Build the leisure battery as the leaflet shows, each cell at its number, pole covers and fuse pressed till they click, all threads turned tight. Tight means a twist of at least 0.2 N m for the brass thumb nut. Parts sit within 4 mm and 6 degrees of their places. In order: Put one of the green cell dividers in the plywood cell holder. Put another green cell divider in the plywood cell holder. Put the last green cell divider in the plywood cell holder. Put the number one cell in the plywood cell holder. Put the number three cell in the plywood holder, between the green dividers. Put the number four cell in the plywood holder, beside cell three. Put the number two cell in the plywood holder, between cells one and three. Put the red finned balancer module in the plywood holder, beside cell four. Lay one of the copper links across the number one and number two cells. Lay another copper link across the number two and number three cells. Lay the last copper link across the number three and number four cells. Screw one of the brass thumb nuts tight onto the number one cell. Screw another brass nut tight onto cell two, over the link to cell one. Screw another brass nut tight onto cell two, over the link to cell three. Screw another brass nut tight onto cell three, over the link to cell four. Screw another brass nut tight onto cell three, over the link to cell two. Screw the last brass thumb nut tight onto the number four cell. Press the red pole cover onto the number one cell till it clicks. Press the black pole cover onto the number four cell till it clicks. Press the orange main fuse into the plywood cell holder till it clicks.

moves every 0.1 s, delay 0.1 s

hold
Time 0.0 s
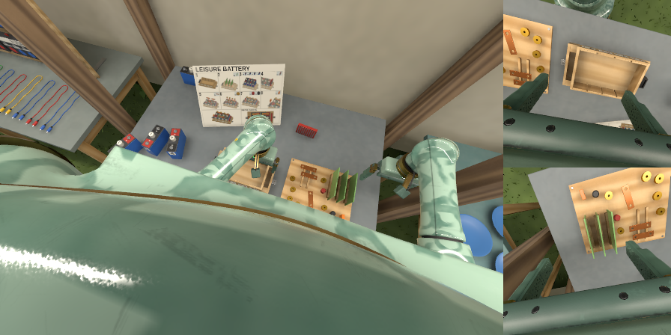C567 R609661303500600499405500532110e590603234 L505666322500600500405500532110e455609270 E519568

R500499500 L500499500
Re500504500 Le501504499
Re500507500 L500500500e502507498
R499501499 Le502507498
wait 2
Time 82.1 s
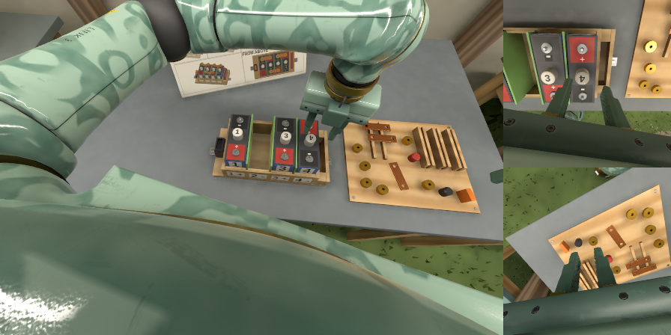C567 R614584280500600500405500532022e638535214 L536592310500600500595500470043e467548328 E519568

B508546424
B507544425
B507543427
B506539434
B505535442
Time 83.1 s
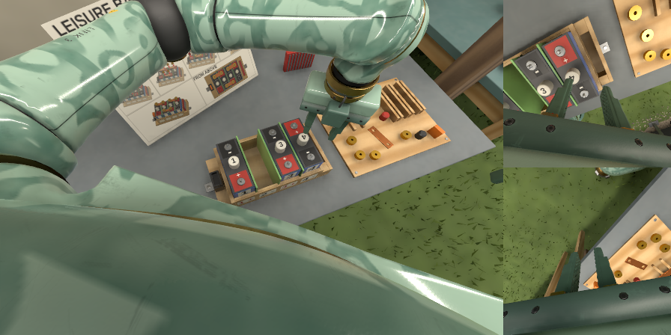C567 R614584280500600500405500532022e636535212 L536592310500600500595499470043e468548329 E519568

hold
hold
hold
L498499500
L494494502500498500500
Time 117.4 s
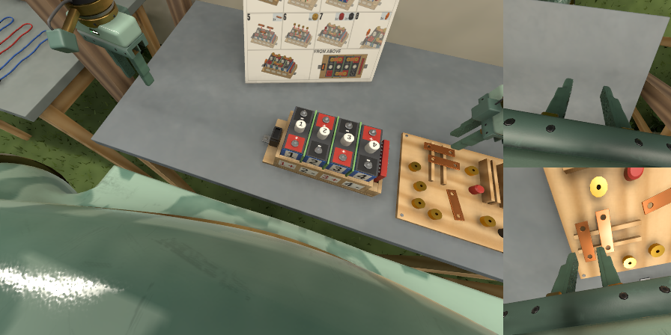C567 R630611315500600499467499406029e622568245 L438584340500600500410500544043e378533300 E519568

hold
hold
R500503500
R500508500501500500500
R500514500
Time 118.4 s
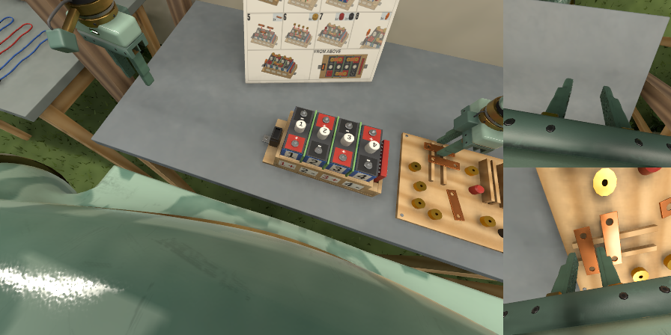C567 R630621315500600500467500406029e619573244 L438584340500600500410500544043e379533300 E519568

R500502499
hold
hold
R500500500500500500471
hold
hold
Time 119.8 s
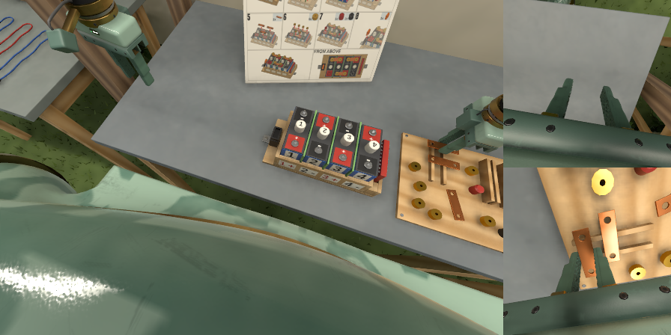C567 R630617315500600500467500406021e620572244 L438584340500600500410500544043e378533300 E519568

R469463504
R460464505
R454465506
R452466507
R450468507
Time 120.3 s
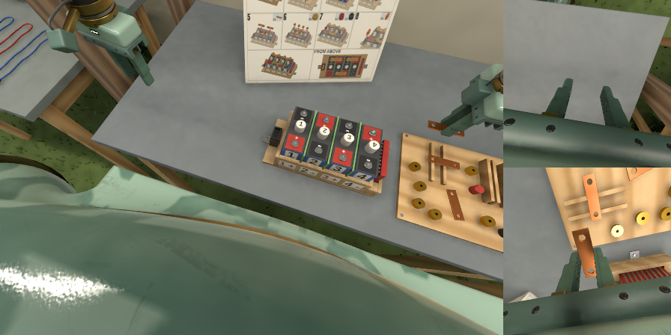C567 R613598318501600501467501406021e623562249 L438584340500600500410500544043e379533300 E519568

R448471507e494480525
R447475507e490483527
R444481508e485485529
R442487508
R442492508
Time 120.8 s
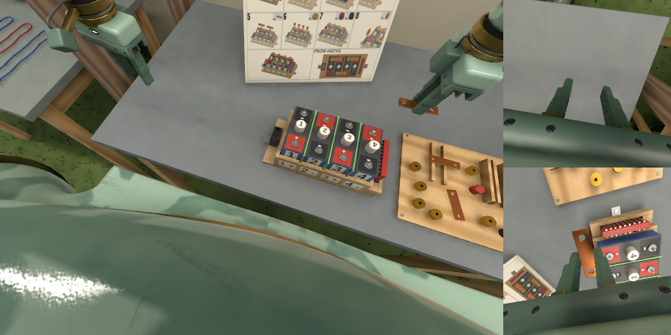C567 R585584322501600500466501406021e619552262 L438584340500600500410500544043e378533300 E519568

R442496508
R442498508e470498530
R444501508e467501528
R447506507e466504524
R454511506e468508519
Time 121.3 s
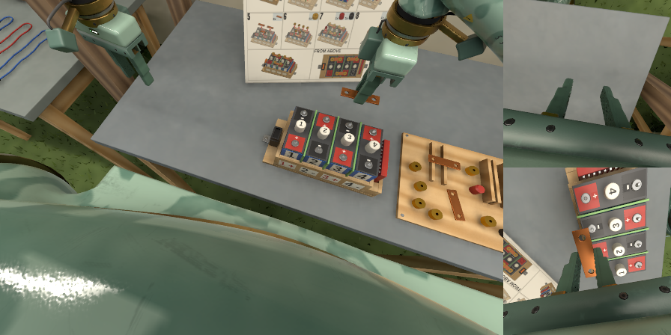C567 R555582327501600500466500406021e604548278 L438584340500600500410500544043e379533300 E519568

R470520504
R485525502
R495521501
R499513500
hold
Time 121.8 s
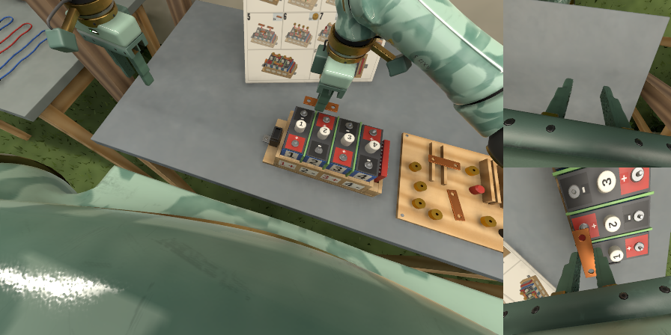C567 R540592329500600500466500406021e593555283 L438584340500600500410500544043e378533300 E519568

R500501499
hold
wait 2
R500503499
R500506499
R500509498
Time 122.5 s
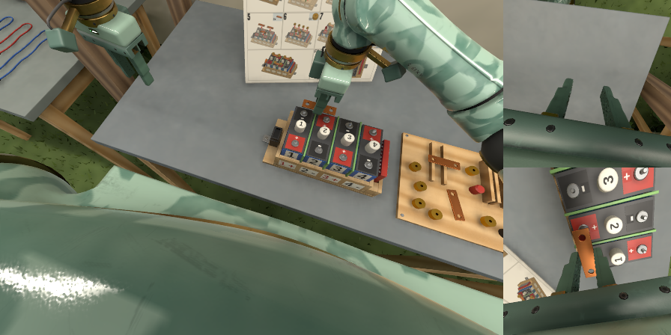C567 R540594329500600500467500406021e593557283 L438584340500600500410500544043e379533300 E519568

R500510498
R501510499
R500508500
R500507499
R500506499e497508498
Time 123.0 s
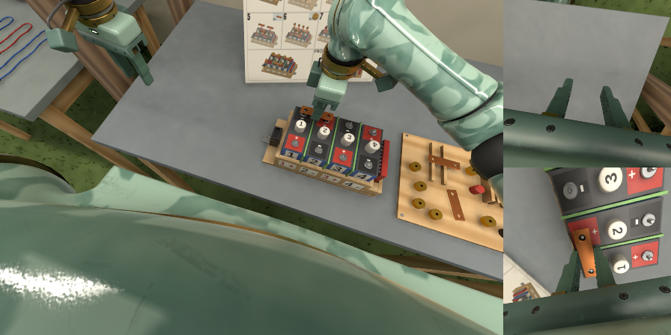C567 R540599328500600500467500406021e593561281 L438584340500600500410500544043e379533300 E519568

R500505500
R500504500
R500501500500501500500
hold
hold
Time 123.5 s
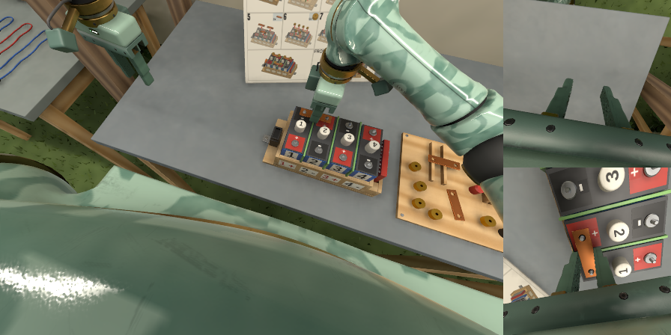C567 R540601329500600500466500406021e592563281 L438584340500600500410500544043e379533300 E519568

R500501499500500500510
R500501499500500500509
R500499500
R500494500
R501487499
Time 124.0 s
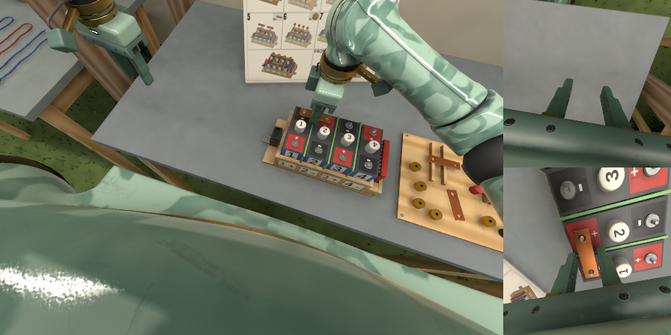C567 R540601328500600500466500406030e592563281 L438584340500600500410500544043e379533300 E519568

R503477499
R507470497
R522471494
R538476490500500500503e530485485
R550484487e536493476
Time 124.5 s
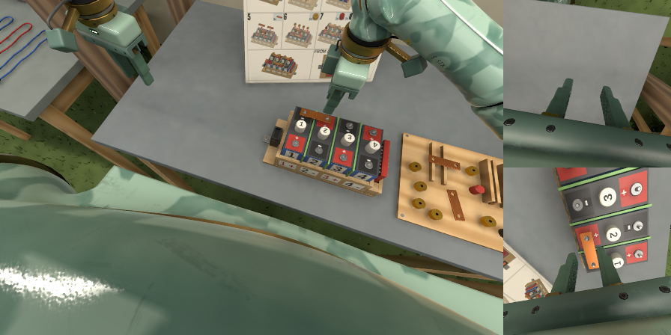C567 R547589327500600500466500406030e598553281 L438584340500600500410500544043e379533300 E519568

R556491485e537496471
R558495485e536498467
R559497485499499500503e532500465
R559502485e528504464
R558507485e524508464
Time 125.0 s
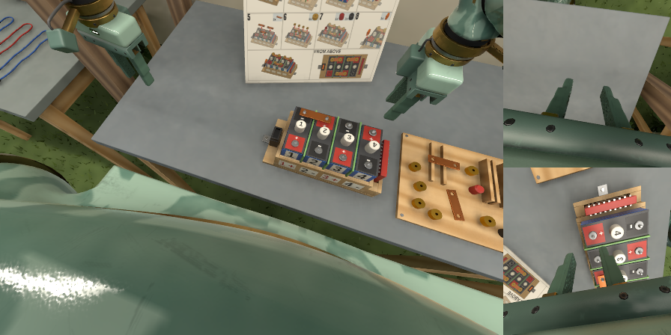C567 R577585319500600500467500406036e616552265 L438584340500600500410500544043e379533300 E519568

R556514485e519513464
R555520486e514516465
R553524487e509518467
R552527487500500499503e505519469
R551528487e503518473
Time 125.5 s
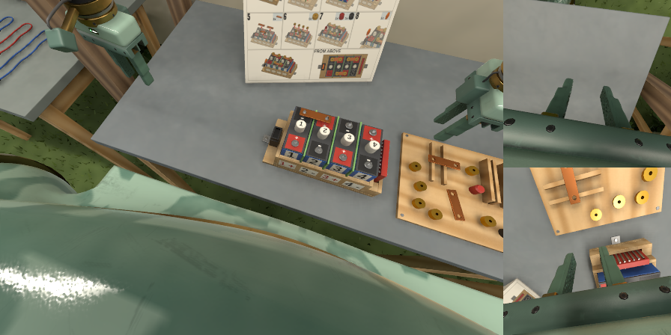C567 R607594312499600500467500406037e626559247 L438584340500600500410500544043e378533300 E519568

R549529487e501517476
R542529489
R534527492
R520522495
R508515498
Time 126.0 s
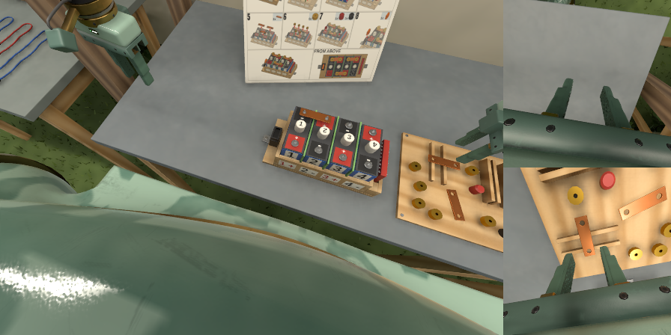C567 R629609306500600500467500406039e626567235 L438584340500600500410500544043e378533300 E519568

R502507500
hold
R499500500
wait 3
R500503500
R500507500
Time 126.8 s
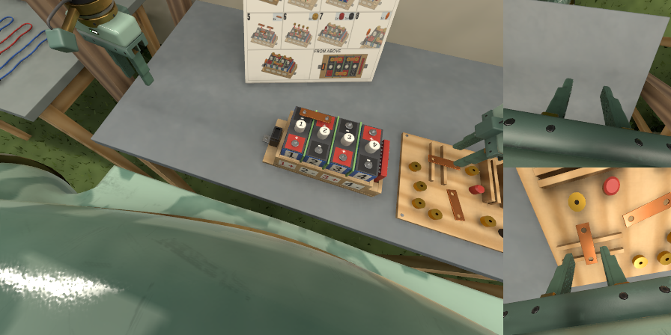C567 R630612306500600500467500406039e625569234 L438584340500600500410500544043e378533300 E519568

R499513500
R499517499
R500517499
R500513499
R500508500
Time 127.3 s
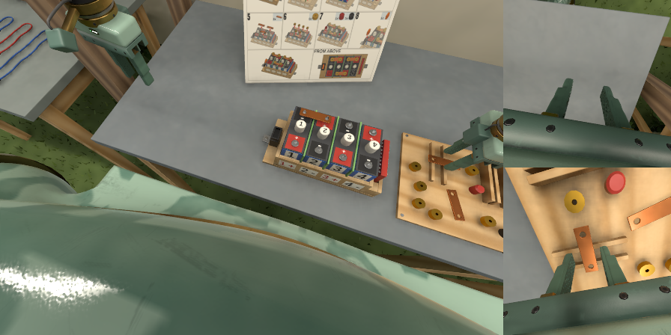C567 R630619306500600500467500406039e623572234 L438584340500600500410500544043e378533300 E519568

R500504500
hold
hold
R500500500
R500500500501500501461
hold
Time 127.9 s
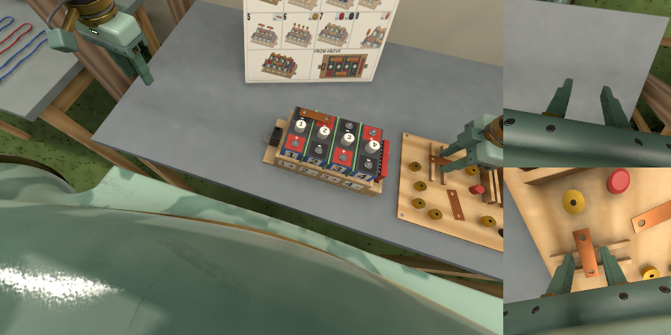C567 R630622306500600500467500406039e622573234 L438584340500600500410500544043e379533300 E519568

R500500500500501500500
hold
hold
hold
R500495499
R499488499
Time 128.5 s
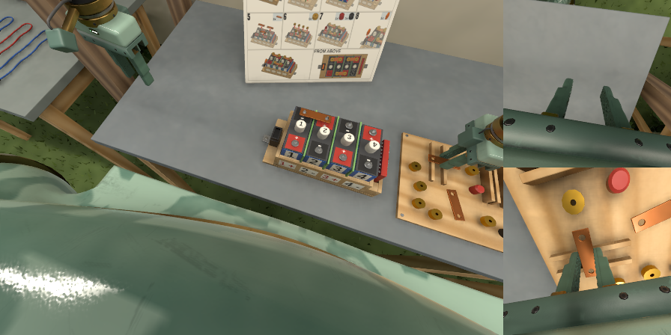C567 R630622306500600500466500406021e623573234 L438584340500600500410500544043e379533300 E519568

R496476499
R491466499e507487502
R479463499
R466463498
R456464498
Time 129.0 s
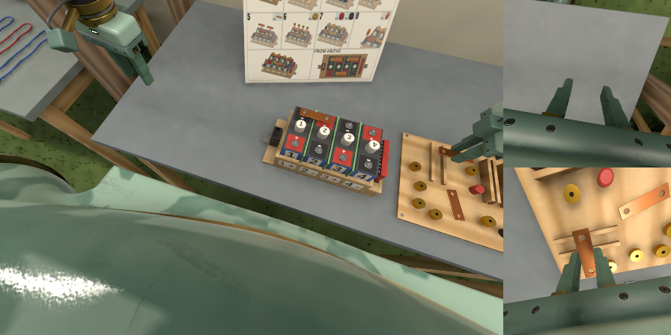C567 R625608305500600501466501406021e626568234 L438584340500600500410500544043e378533300 E519568

R450465497
R447467497
R447470497
R445472497
R443477497e492484531
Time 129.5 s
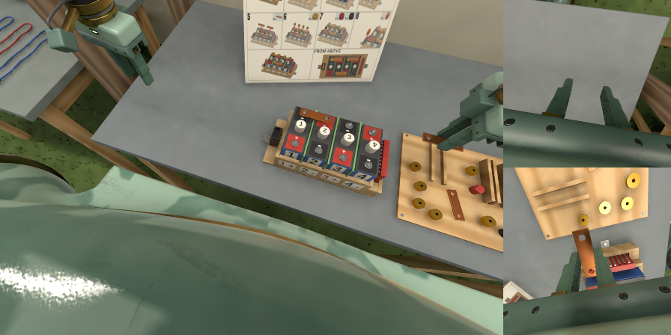C567 R599591304501600501466501406021e628556241 L438584340500600500410500544043e378533300 E519568

R441484498e487488535
R439491498e483490537
R438495497e479493539
R439499497e474496539
R443505497e472501536
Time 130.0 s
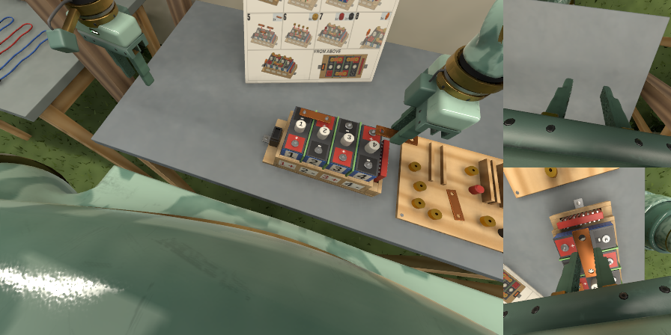C567 R568583303500600500466500406021e621550259 L438584340500600500410500544043e379533300 E519568

R450511498e471506530
R465520498e478516518
R481525499e486523505
R493522499e493522498
R498513499
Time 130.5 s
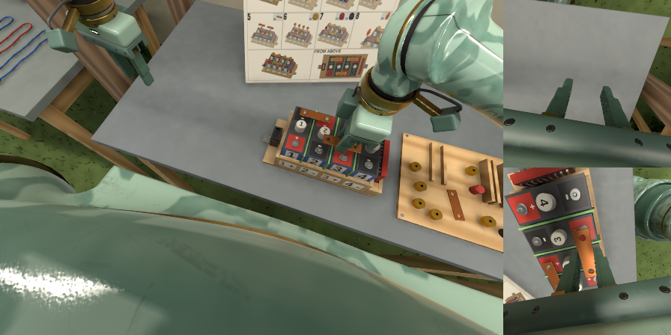C567 R547591303500600500466500406021e610555272 L438584340500600500410500544043e379533300 E519568

R500506499
hold
R500500500
hold
R500500500500499500500
R500502500
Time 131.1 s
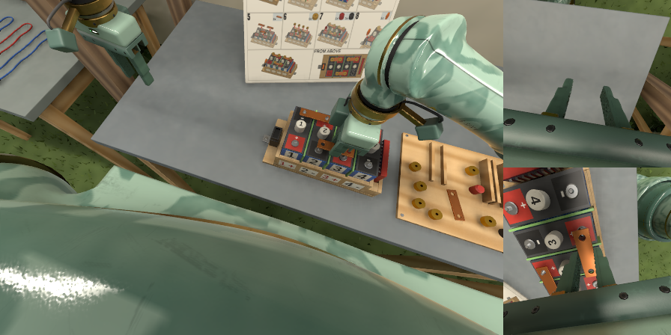C567 R546595303500600500466500406021e609558271 L438584340500600500410500544043e378533300 E519568

R500505500500498500500
R500508500
R500510500
R499509500
R500507500
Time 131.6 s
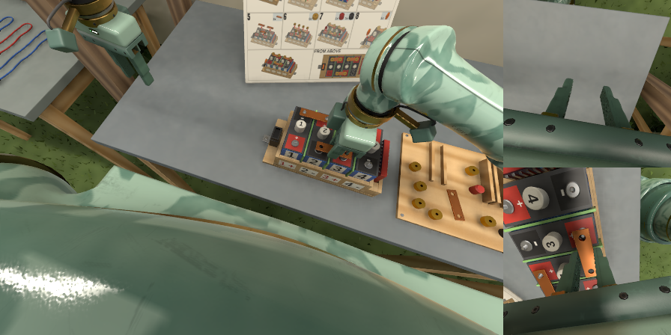C567 R546599303500600500468500405021e608562270 L438584340500600500410500544043e379533300 E519568

R500506499
R500504499
hold
hold
R500501500500500500510
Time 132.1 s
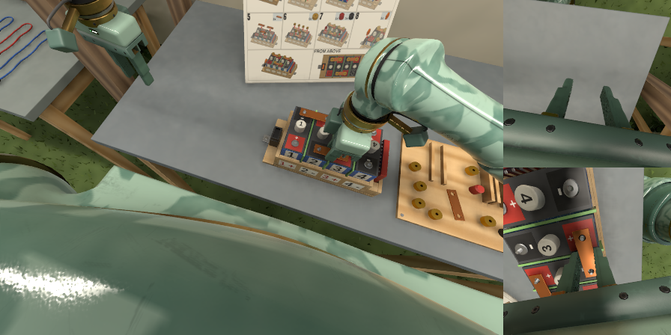C567 R546601303500600500468500405021e608564269 L438584340500600500410500544043e379533300 E519568

R500501500500500500509
hold
R500499499
R500497499
R500492499
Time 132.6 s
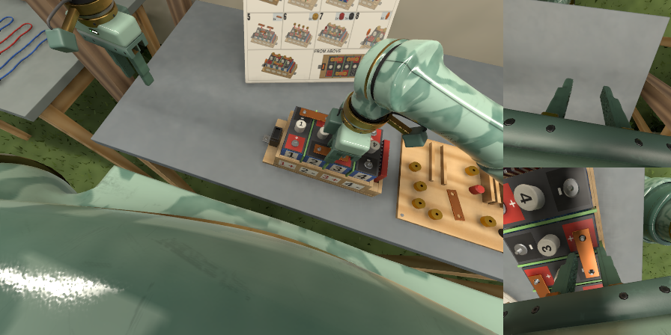C567 R546602303500600500468500405030e608564269 L438584340500600500410500544043e379533300 E519568

R501484499
R503474499500501500500e505479506
R513470496500506500500e512474500
R527473492500513500500e523474487
R541479487500519500503e532477472
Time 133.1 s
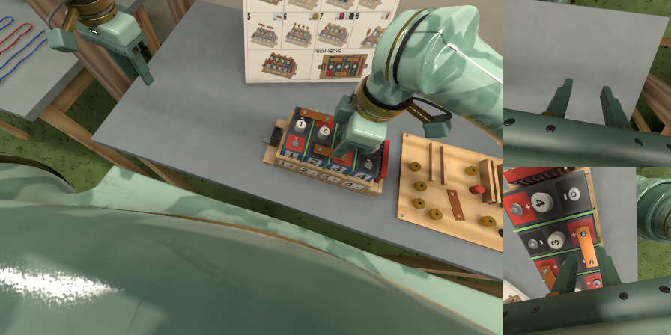C567 R548592302500600500465500406030e611555270 L438584340500600500410500544043e379533300 E519568

R550487484499523500500e534483461
R553493483499525500504
R555498483499526500500
R555503483500526500500
R554510483500525500500
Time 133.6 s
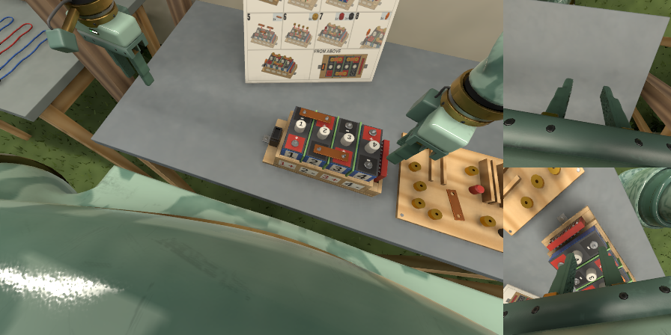C567 R574585294499600500430500429034e628547249 L438584340500600500410500544043e379533300 E519568

R552517484499525499503
R551521484499524499500
R549524485500523499500
R549526485500523500500
R548527485500523500500
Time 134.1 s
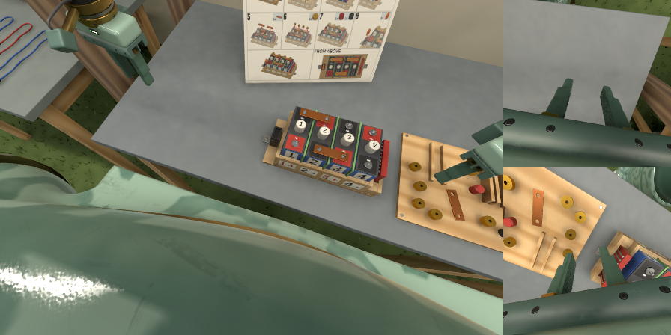C567 R602595286500600500406500467037e635545221 L438584340500600500410500544043e379533300 E519568

R547527485500522499500
R542527487500520499503
R535527489500517500500
R525524492500512500500
R513517496
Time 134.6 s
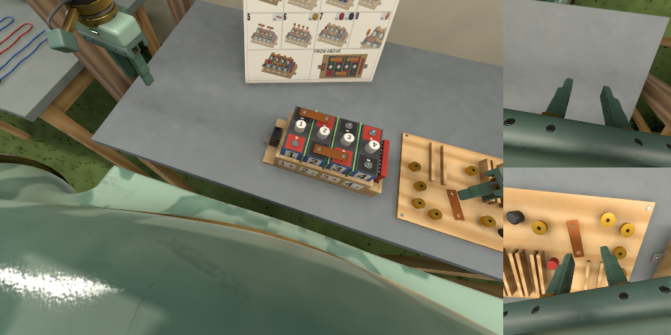C567 R625609279499600500400500505040e635542208 L438584340500600500410500544043e378533300 E519568

R504510499501502499500
hold
hold
hold
R500503500
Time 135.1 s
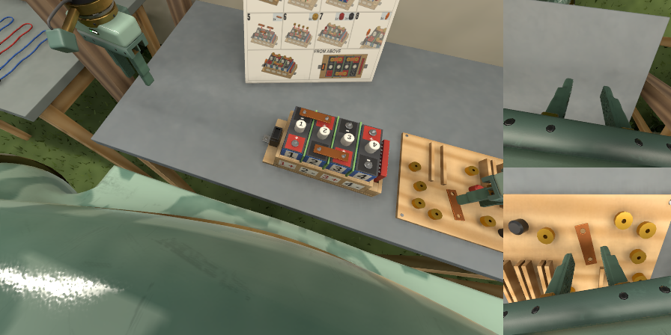C567 R629615277500600500401500511040e635543207 L438584340500600500410500544043e379533300 E519568

R500507500
R500513500
R500516500500499500500
R500516500
R500513500
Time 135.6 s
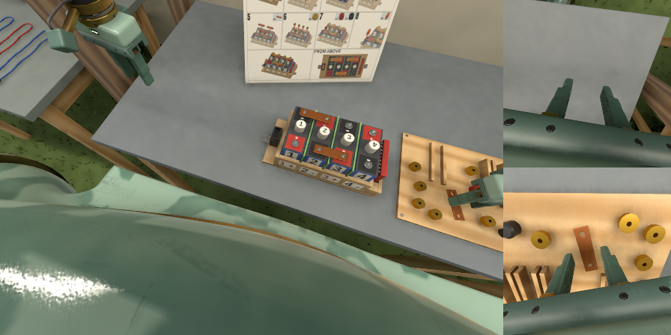C567 R629621278500600500400500510040e635545208 L438584340500600500410500544043e378533300 E519568

R500509500
R500504500
R499501500
hold
R500500499500500500460
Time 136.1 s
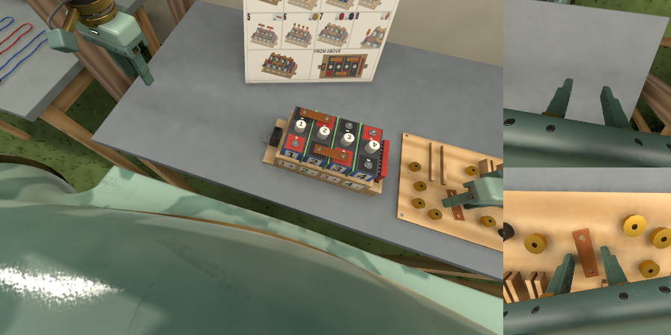C567 R629624278500600500400500510040e634546209 L438584340500600500410500544043e378533300 E519568

hold
hold
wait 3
R500494500
R499487500
R496475502500498500500
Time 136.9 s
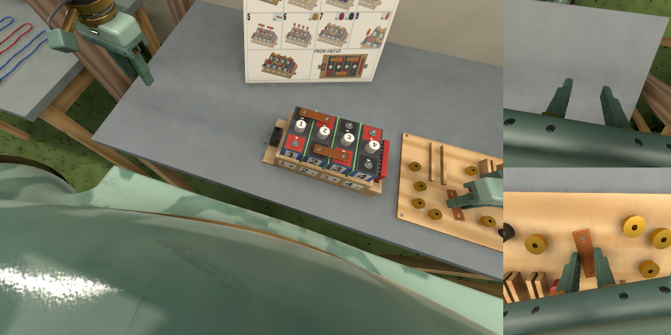C567 R629623278500600500400500510021e634546209 L438584340500600500410500544043e378533300 E519568

R491466506500495500500
R480462513499488500500
R469464520499481500500
R461466526500476500500
R457467529500473500500
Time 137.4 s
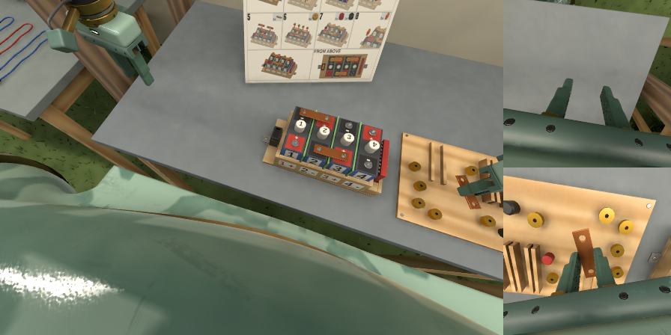C567 R621607283500600500400500493021e635545213 L438584340500600500410500544043e378533301 E519568

R455469530500472500500
R455471531500472500500
R453473531500471501500
R452476531500471501500
R451482532500470500500
